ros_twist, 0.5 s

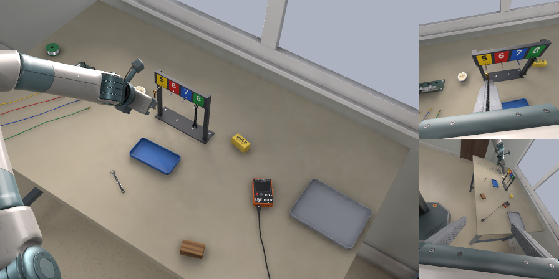R 616 7 335, -16 73 -66, 87 42 26, 128. L 423 821 135, 49 42 -76, 65 -76 0, 3. Camera 229 -194 1257, 22 59 -78, 96 -28 6

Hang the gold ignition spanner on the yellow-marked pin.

right_twist: {linear: {x: 0.000, y: 0.000, z: 0.000}, angular: {x: 0.00, y: 0.00, z: 0.00}}
right_gripper: {position: 0.128}
left_twist: {linear: {x: 0.005, y: 0.005, z: 0.001}, angular: {x: 0.00, y: 0.00, z: 0.00}}
left_gripper: {position: 0.000}
